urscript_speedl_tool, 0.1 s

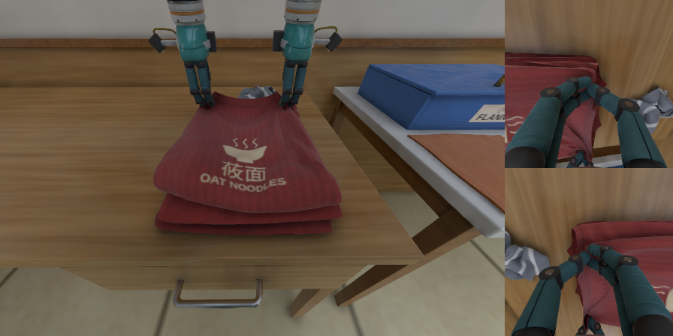R 85 153 424, 0 99 14, 3 14 -99, 0, tips 0 -6 146, 12 6 148, -12 4 147. L -113 154 427, 0 99 14, -1 -14 99, 0, tips 0 6 146, 12 -4 147, -12 -3 147. Base. Head 0 42. Camera 1050, 0 67 74, 100 0 0

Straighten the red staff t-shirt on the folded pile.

speedl(in_tool([0.003, -0.032, 0.059, 0.09, 0.00, 0.00]), a=5) # right
rq_move(255) # right
set_thumb([0.000, 0.000, 0.000]) # right
set_index([0.000, 0.000, 0.000]) # right
set_middle([0.000, 0.000, 0.000]) # right
speedl(in_tool([-0.001, 0.035, 0.058, -0.10, -0.01, -0.01]), a=5) # left
rq_move(255) # left
set_thumb([0.000, 0.000, 0.000]) # left
set_index([0.000, 0.000, 0.000]) # left
set_middle([0.000, 0.000, 0.000]) # left
set_base([0.000, 0.000, 0.00])
set_head([0.00, 0.00])
